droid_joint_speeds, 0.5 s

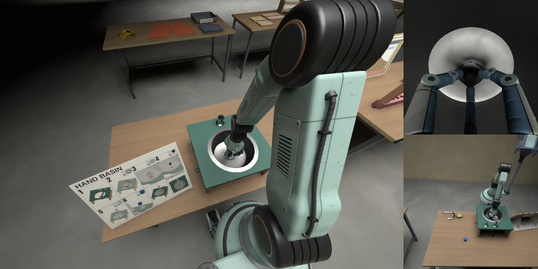R joints 9 23 135 6 15 166, 316 -53 119, -1 1 -100, -100 1 1, 33, tips 0 -25 146, 21 12 146, -21 12 146. Torso joints 285. Base. Camera 41 190 784, 54 -16 -83, -28 -96 0

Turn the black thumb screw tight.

[0.00, 0.00, 0.00, -0.02, 0.00, -1.98, 0.76, 0.000, 0.000, 0.000, 0.000, 0.000, 0.000, 0.000, 0.000, 0.000, 0.000, 0.000, 0.000, 0.000]
